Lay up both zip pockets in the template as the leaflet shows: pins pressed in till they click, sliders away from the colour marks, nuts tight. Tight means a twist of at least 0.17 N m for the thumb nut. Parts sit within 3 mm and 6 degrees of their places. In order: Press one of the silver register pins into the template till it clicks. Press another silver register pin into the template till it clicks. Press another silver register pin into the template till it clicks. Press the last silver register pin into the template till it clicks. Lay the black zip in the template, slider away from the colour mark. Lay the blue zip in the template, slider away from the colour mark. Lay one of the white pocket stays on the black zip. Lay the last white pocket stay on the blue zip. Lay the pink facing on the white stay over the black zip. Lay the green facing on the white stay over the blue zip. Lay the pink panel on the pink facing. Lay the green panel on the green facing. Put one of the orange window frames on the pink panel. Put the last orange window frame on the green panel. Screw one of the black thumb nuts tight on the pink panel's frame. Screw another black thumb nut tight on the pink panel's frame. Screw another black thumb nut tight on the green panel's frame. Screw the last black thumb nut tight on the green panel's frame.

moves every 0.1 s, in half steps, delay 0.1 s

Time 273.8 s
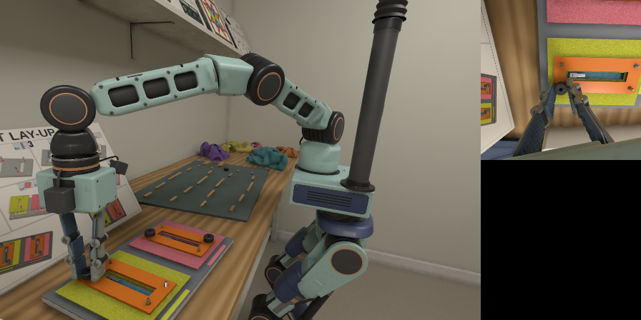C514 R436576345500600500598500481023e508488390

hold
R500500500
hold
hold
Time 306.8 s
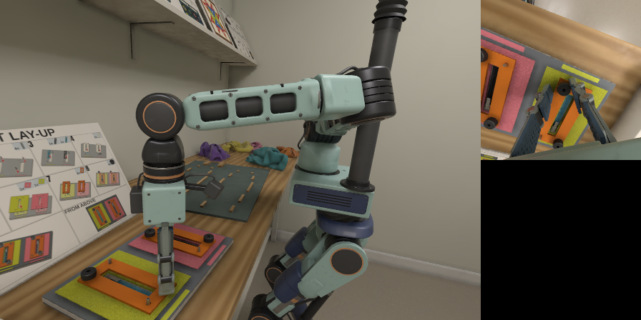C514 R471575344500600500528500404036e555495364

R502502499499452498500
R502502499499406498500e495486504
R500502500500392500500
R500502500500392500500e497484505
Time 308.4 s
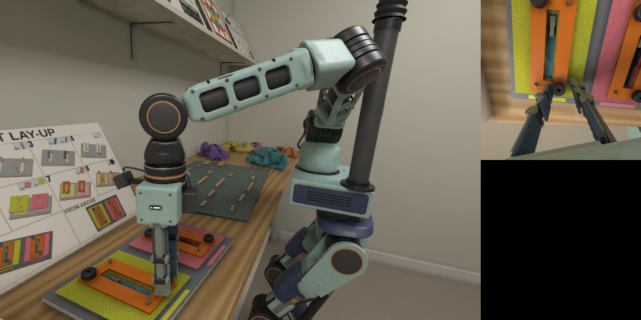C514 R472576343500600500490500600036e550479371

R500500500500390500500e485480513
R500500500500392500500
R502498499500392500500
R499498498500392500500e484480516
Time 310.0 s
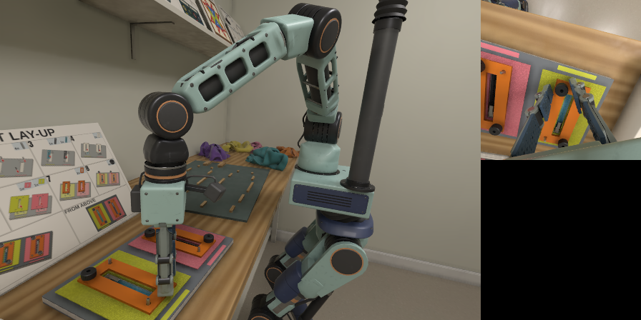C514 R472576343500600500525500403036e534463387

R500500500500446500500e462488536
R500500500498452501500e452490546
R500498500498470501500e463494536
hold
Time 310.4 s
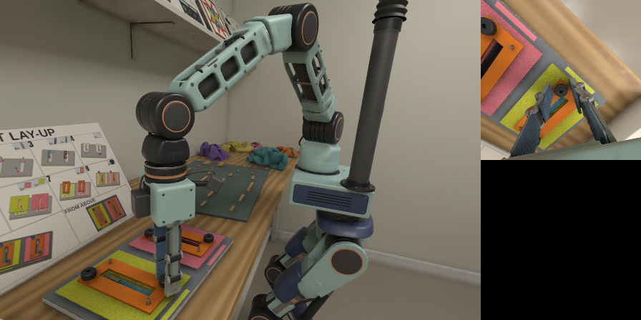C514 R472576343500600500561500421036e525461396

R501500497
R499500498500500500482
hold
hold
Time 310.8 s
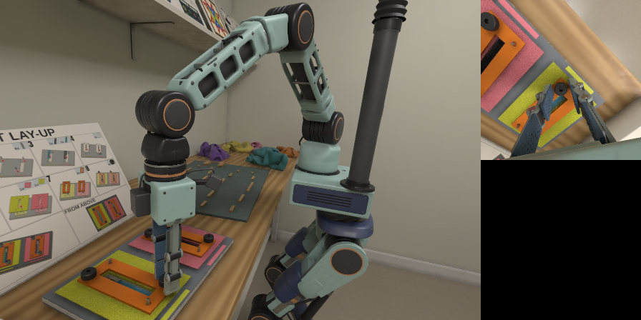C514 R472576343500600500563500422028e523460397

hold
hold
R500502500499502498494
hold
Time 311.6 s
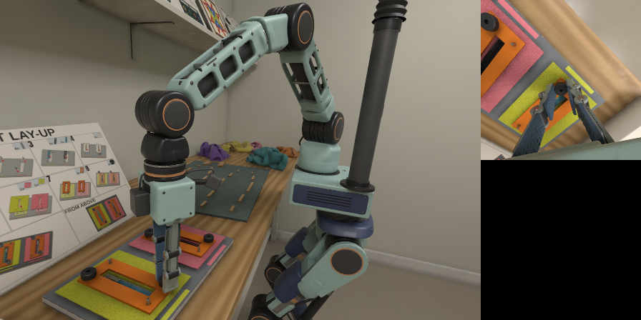C514 R472576343500600500562500421023e523460397

R500502500500586500500
R500502500499606498500
R500502500499608498500
R500502500502608499500e525506475
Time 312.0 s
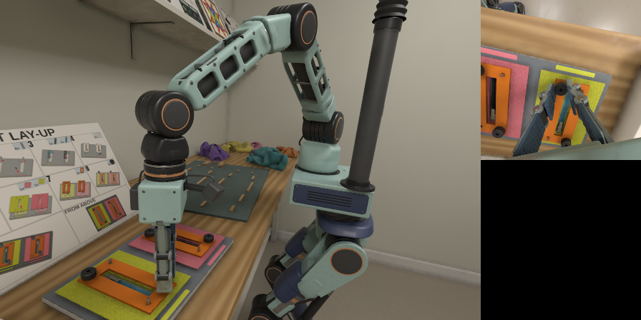C514 R472576343500600500501500400023e524460396

R500502500502610499500
R501502502500608500500
R501504502500608500500e527510474
R501504502502610499500
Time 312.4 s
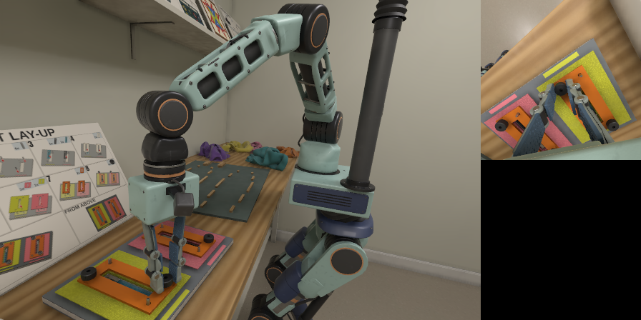C514 R472576343500600499427499432023e529461391

R501504502502610499500
R501504502502608499500
R501504502502608499500e525516473
R503504501501608497500
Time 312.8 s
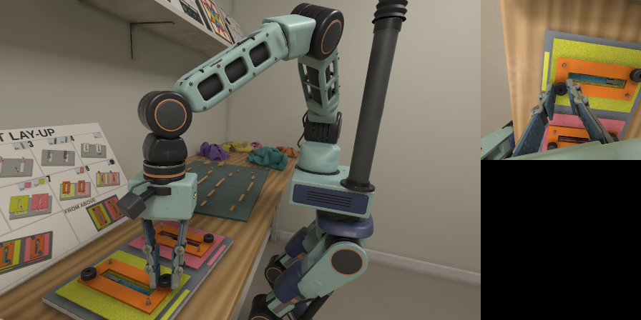C514 R471575343499600500400499508023e534464386

R503504501501610497500
R503504501502608499500e523522475
R503504501502608499500
R503506501500610500500
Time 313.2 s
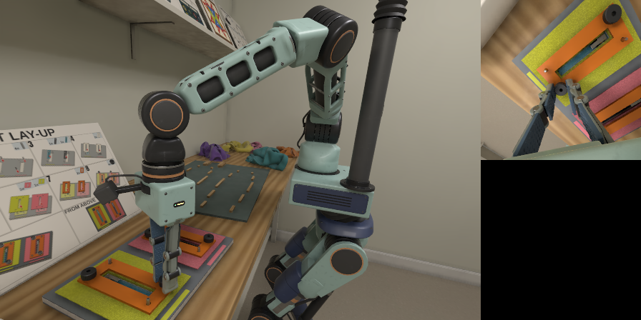C514 R471575343500600500439500579023e539467381

R504506501500610500500e522520478
R504506501502610499500
R504506499502608499500e520526477
R504506499500608500500
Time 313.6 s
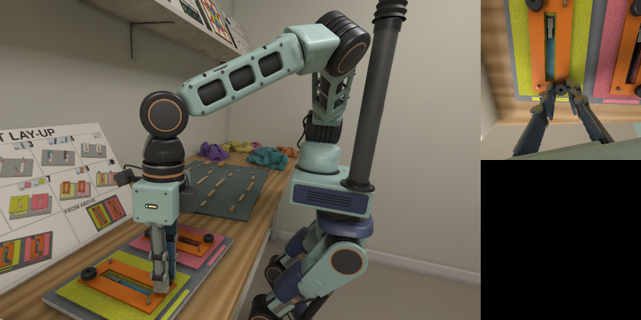C514 R471575343499600500518500598023e544471377

R504506499500610500500e518528479
R504506499500610500500
R503506497500608500500
R501506497500608500500e513528483
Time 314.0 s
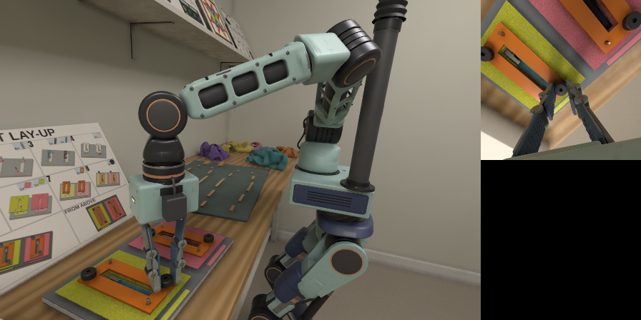C514 R471575343499600500585500552023e548476373

R501508497500608500500
R501508497500608500500
R501508497500610500500e511528484
R501508497500610500500e513536481
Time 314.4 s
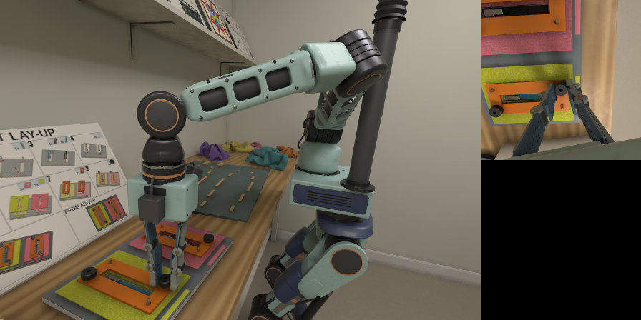C514 R471575343500600500596500473023e550481370

R499508496500604500500e513538483
R499508496502578499500e509530489
R499508496503548501500
R499508498501536502500
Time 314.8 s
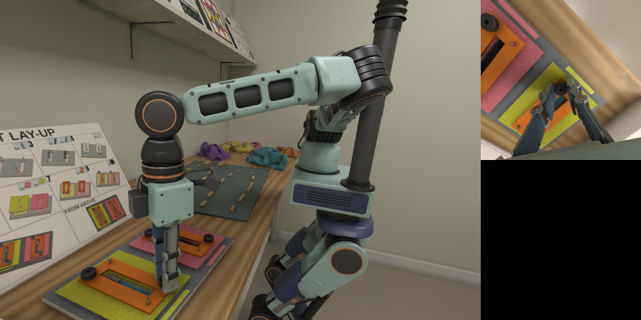C514 R471575342500600500558500419023e553487367

R499508498500534500500
R499508498500532500500
R497510503500534500500e513558481
R498510501500526500515e518592473
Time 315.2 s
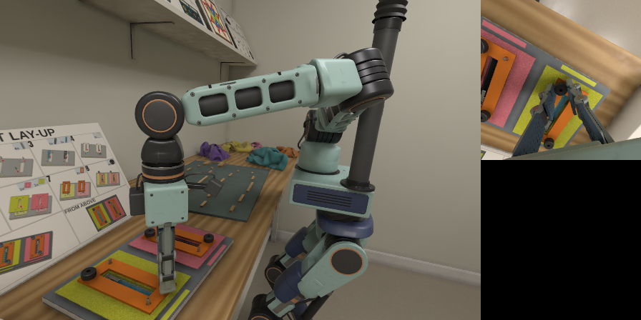C514 R471575342500600500535500406023e553489366

R498510501503508501513e509560484
R500506500
hold
hold
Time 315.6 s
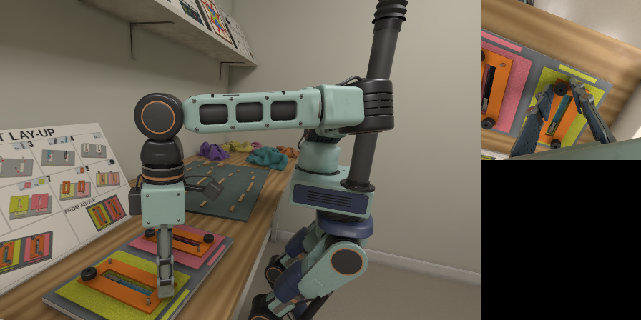C514 R471575342500600500528500404036e556500363

hold
hold
R500506500499452498500
R500504500499406498500e494492502
R500506500502392499500
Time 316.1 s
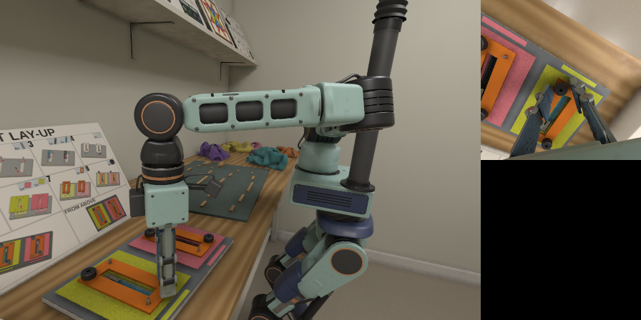C514 R471575342500600499550499414036e556499363

R500506500500390500500e499488503
R503504501499388498500
R502504499499390498500e495486504
R501504496501392497500
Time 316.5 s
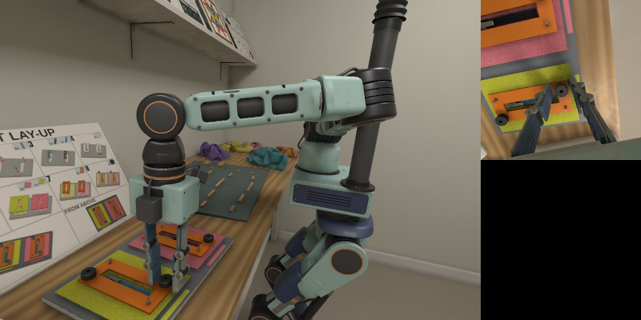C514 R471576343499600500598501479036e556496364

R501504497501390497500e493486504
R501504497499388498500
R503504497499390498500e491482505
R503504497499390498500
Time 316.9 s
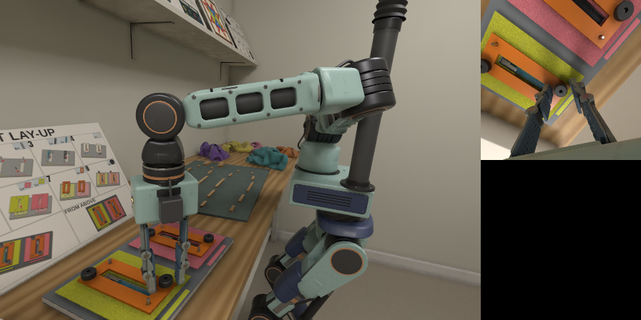C514 R471576343499600500581501558036e555492365

R503504497499390498500e494482506
R502504499501390497500
R502504499501390497500e492482509
R502504499500390500500
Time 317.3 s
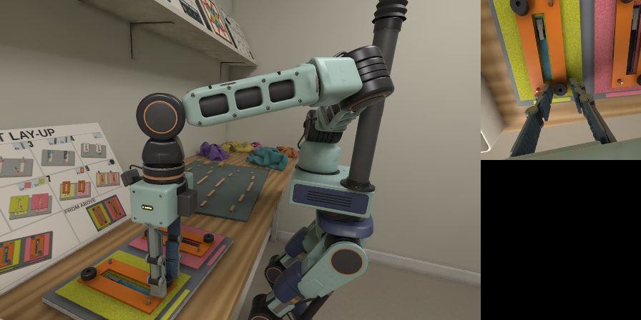C514 R471576343500600500512500599036e553488367

R504502501500390500500e494480508
R504502501502390499500
R500502500502392499500e489480510
R500502500500390500500
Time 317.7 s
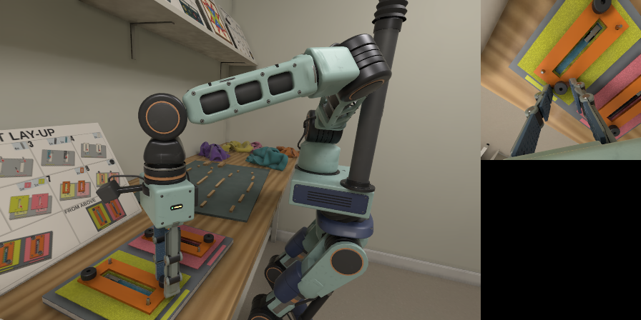C514 R472576343500600500434500575036e552483369

R500502500499390498500e487478513
R500502500499392498500
R497502499500392500500e486478515
R499502498500390500500
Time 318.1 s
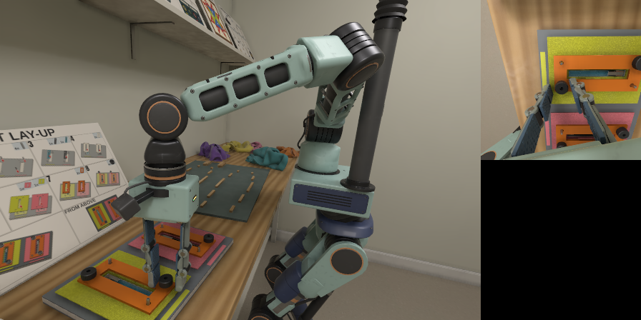C514 R472576343500600500400500502036e549478372

R502500499499390498500e484480516
R500500500499392498500
R500500500500390500500e482480516
R500500500500392500500
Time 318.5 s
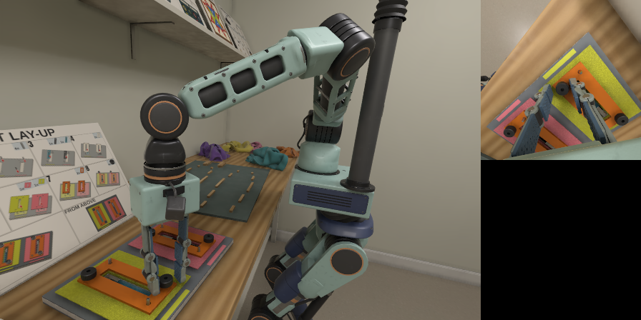C514 R472576343500600500432500427036e545473376

R500500500500392500500e483480518
R500500500500392500500
R500500500500394500500e470474531
R500500500500416500500e462472538
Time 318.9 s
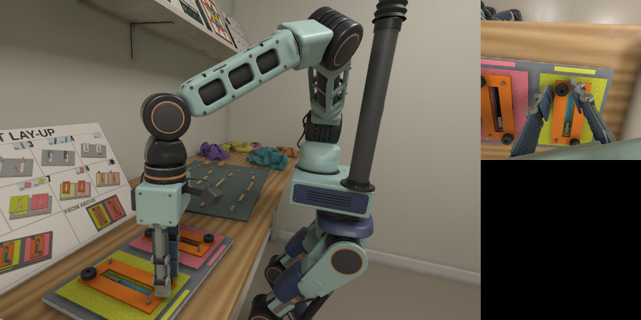C514 R472576343500600500508500400036e541468380

R501500502499436498500e448470551
R501500502499446498500e428470569
R498498501498450501500e422476575
R497496497498470501500
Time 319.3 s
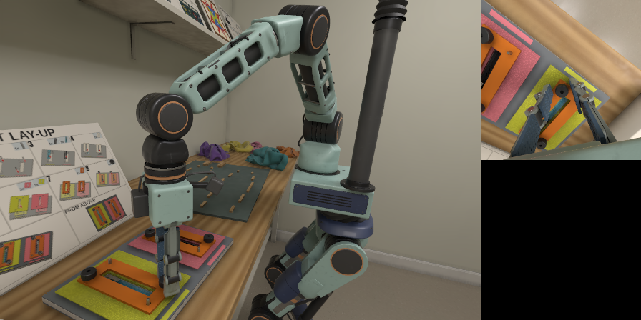C514 R472576344500600501555501417036e529462391

R501496496498490501500e482496516
hold
R500502500500500500482
hold
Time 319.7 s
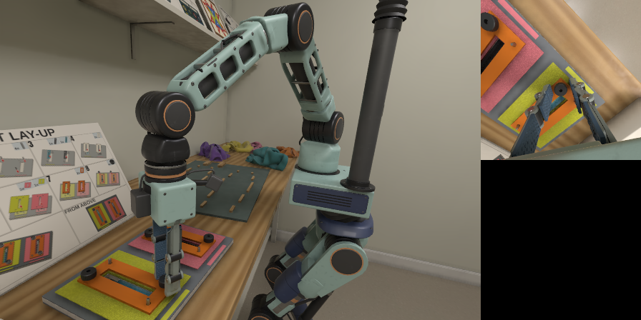C514 R472576343500600500563500422036e523460397

R500500500
hold
hold
R500500500499500498495
hold
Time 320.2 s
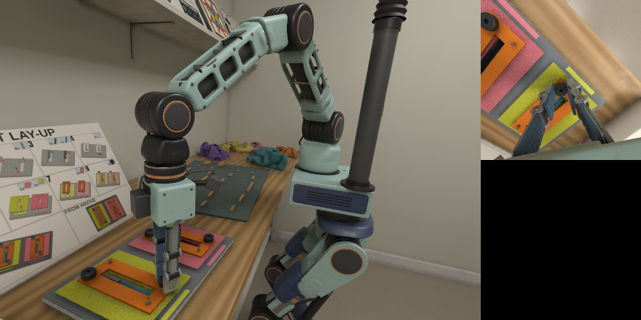C514 R472576343500600500563501422023e523461397

hold
R500500500498548501500e501498502
R500500500500594500500
R500500500500608500500
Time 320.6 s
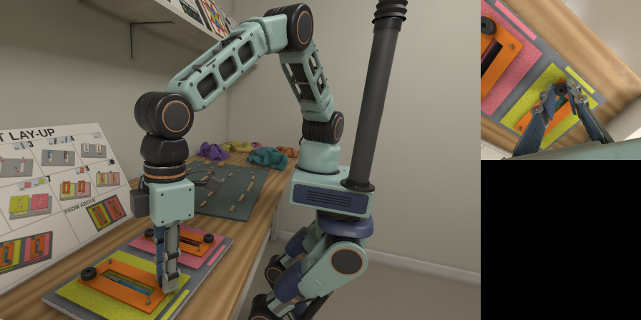C514 R472576343500600500551500414023e523461397

R500500500500608500500
R500500500500608500500
R500500500500608500500e525506475
R501500502500610500500
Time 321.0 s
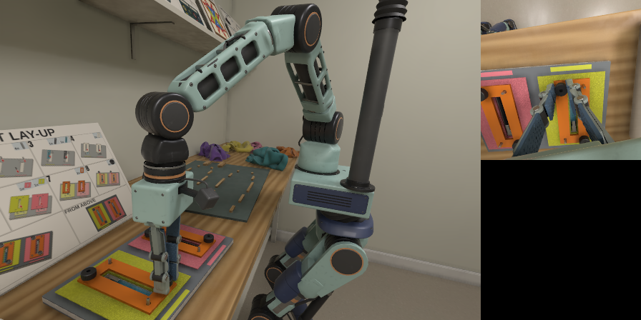C514 R472576343500600500471500404023e527461394

R501502502500608500500
R501502502502608499500e523512475
R501502502502608499500
R501502502502610499500
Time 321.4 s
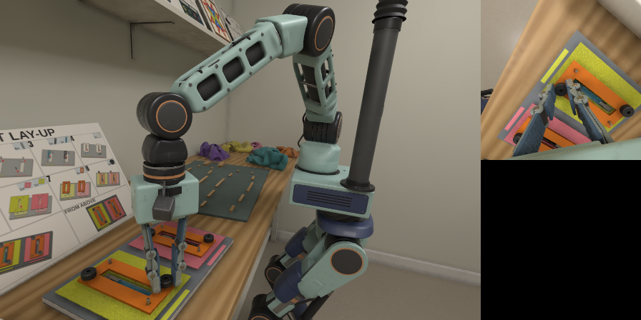C514 R472576343500600499410500457023e532463388

R501502504502610499500e525516475
R501502504502608499500
R503502503502608499500
R503502503502608499500e523518475
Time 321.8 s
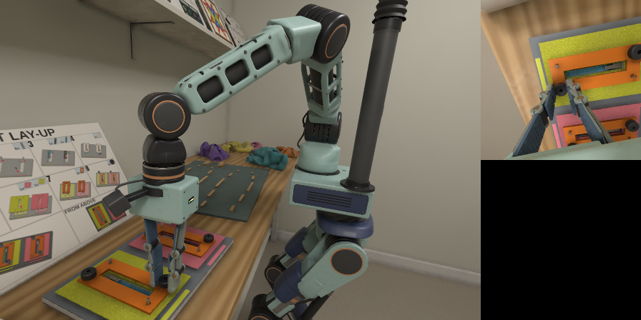C514 R471576342500600499408500539023e537466384

R503502503502608499500
R504504501501608497500
R504504501501610497500e520524478
R504504501500610500500
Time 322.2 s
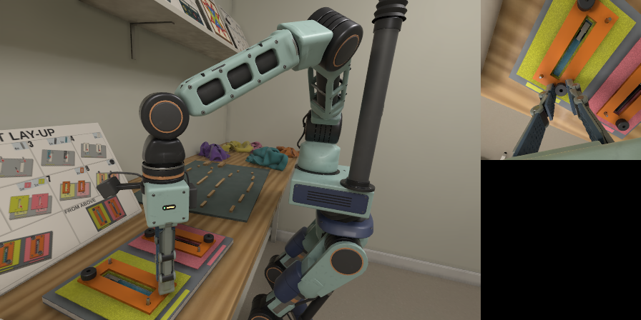C514 R471576343500600500466500594023e541469379

R504504501500610500500
R504504499502608499500e518526479
R504504499502608499500
R504504499500608500500
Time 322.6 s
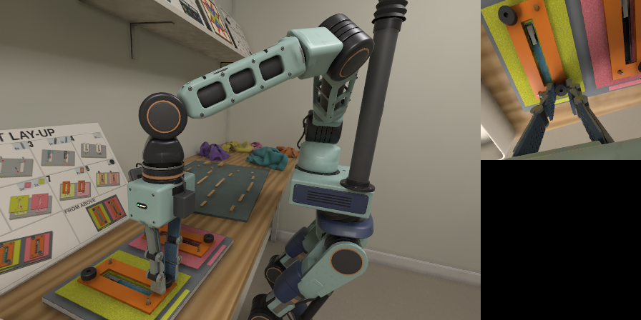C514 R471576343500600500548500588023e546474375

R503504497500608500500e517528482
R503506497500608500500
R503506497500608500500
R501506496500610500500e514526485
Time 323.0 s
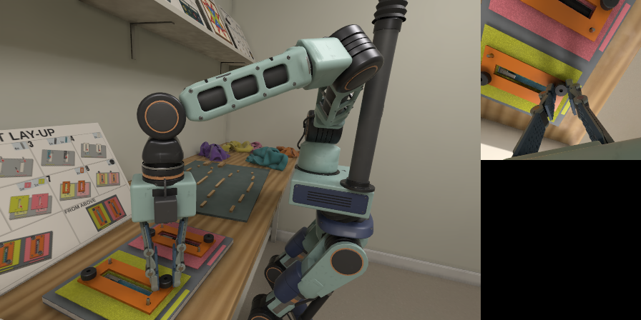C514 R471576343500600500597500524023e549479371

R501506496500610500500
R501506496503608501500e513534483
R499506496503604501500e515538482
R499506496501578502500
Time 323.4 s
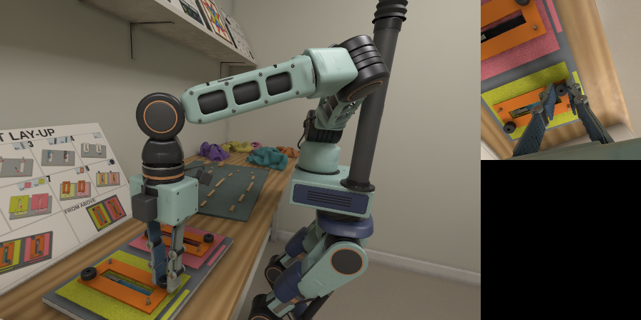C514 R471576343500600500583500444023e551485368

R499506496501548502500
R499506496500534500500
R497506497500532500500
R497506497501534502500e505512496
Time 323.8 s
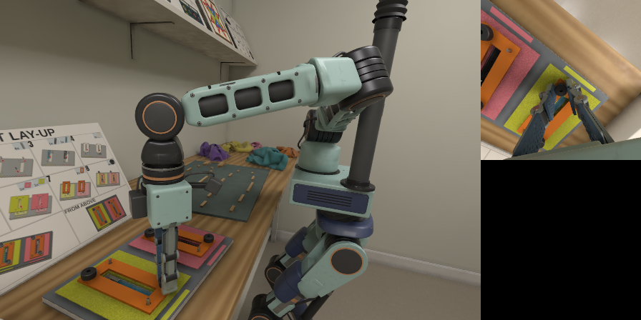C514 R471576342500600500550500413023e553488367

R496508501501534502500e514560480
R498508501500524500515e521588474
R497508499501510502513e511558484
R500506500501500502500e504520494
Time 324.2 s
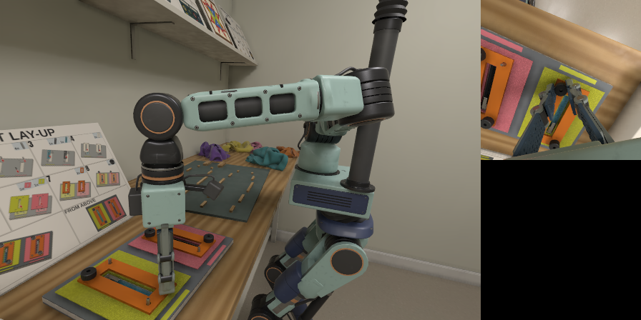C514 R471576342501600500528500404024e555498364

R499508503
hold
hold
hold
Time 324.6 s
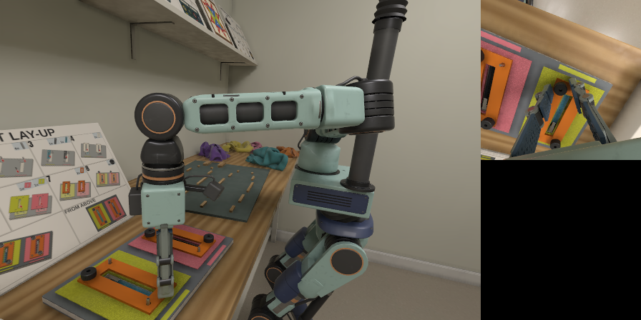C514 R471575342500600499528499404036e556500363

hold
R501508502502454499500
R501508502501406497500e497490503
R503508503501390497500e494492502
R503508503501388497500e499492503
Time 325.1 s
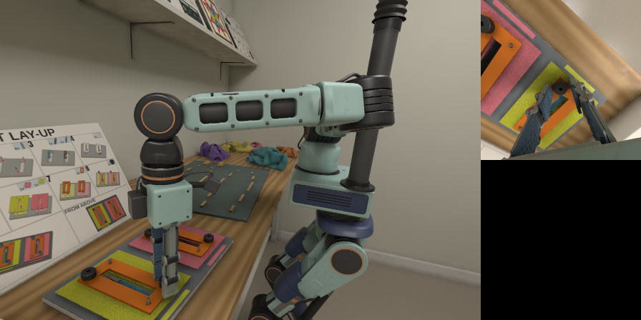C514 R471575342500600500566500425036e556499363

R501508497499386498500e495486504
R499506498499386498500e493484504
R500506500499388498500
R502506499499388498500e496482506
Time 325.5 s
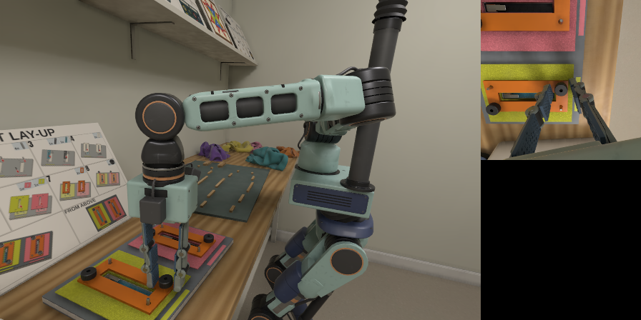C514 R471576343499600500600501499036e555496364

R502506499499390498500
R503506497501390497500e494482506
R503506497501388497500
R504506499499388498500e494482506
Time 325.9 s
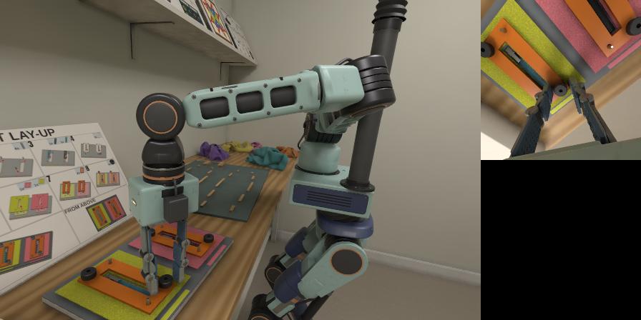C514 R471576343499600500568501573036e554491365

R503506501499388498500
R504506501501388497500e492484507
R503504501502390499500
R504504501502388499500e491480510
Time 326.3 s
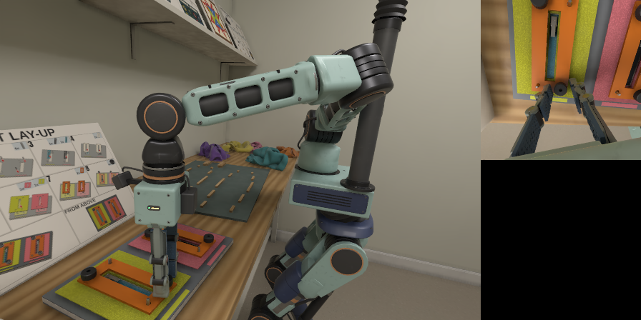C514 R471576343499600499491501600036e553487367

R503504501501390497500
R503504501501390497500e489480510
R500504500500390500500
R499504498500390500500e489480512
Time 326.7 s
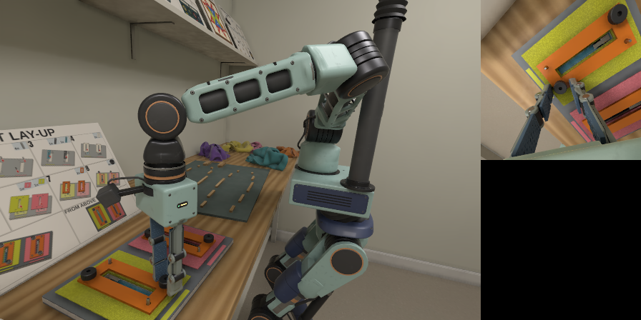C514 R472576343500600500420500560036e551482370

R499504498500392500500
R500504500500390500500e485480513
R501504497499390498500
R501502497501392497500e482480516
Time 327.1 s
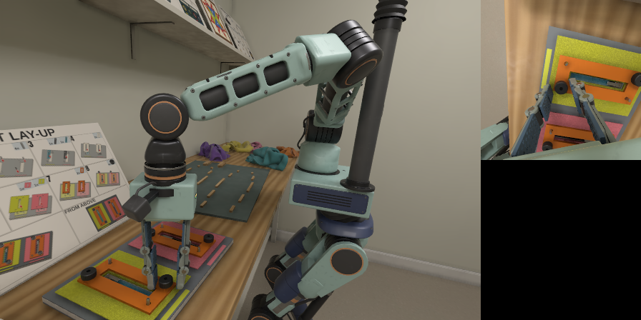C514 R472576343500600500402499480036e548476373

R501502497500392500500
R502502499500390500500e484480516
R502502499500390500500
R500502500500392500500e483482518
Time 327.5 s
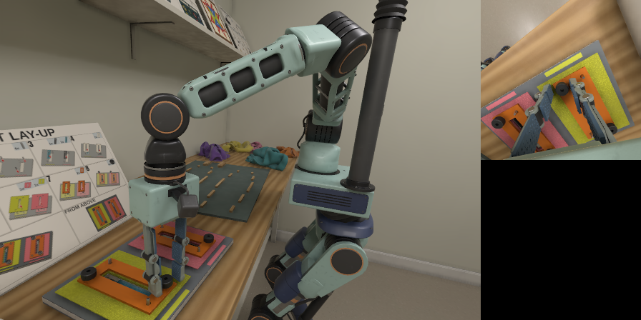C514 R472576343500600500448500415036e544472377

R501502502500390500500
R501502502500394500500e468474530
R500502500500416500500e462472536
R501502502500436500500e447472549
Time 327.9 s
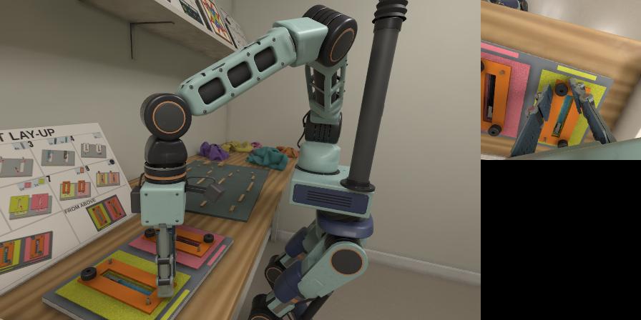C514 R472576343500600500525500403036e539467382

R501502502500444500500e428472568
R498500501499450498500e420478575
R497498499500470500500e446490548
R497498497498490501500
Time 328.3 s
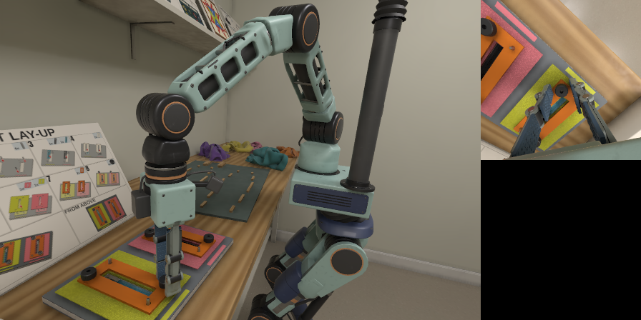C514 R472576343500600501561500421036e525461395

hold
R501500502499502498482
hold
R498500501500500500500
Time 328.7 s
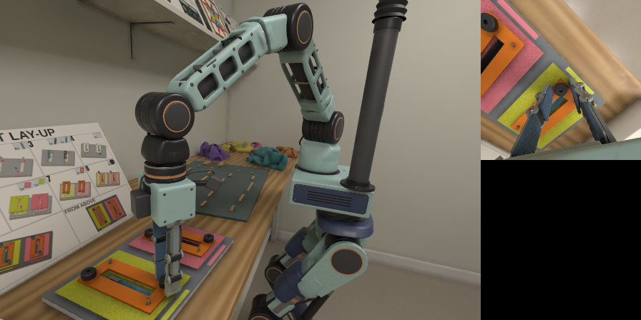C514 R472576343500600500562500422031e523461397

hold
R499500498
hold
R499500498500500500494
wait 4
R499500498500546500500e501500502
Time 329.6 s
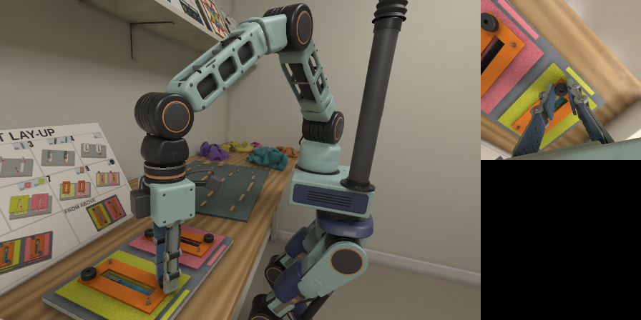C514 R472576343500600500563500422023e522461397

R499500498500594500500
R499500498500608500500
R497500499500608500500
R498500501500608500500e526504477
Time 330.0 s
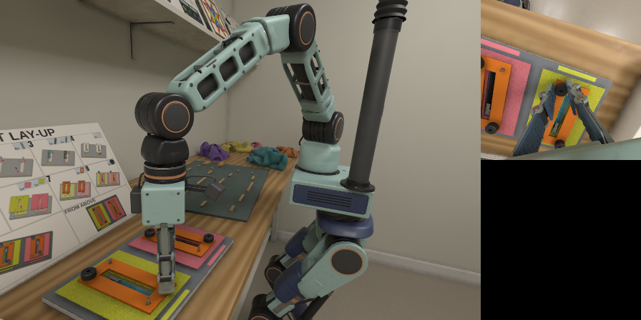C514 R472576343500600500512500401023e524461396

R498502501500608500500
R499502503500610500500
R499502503502610499500
R499502503502610499500e526512472
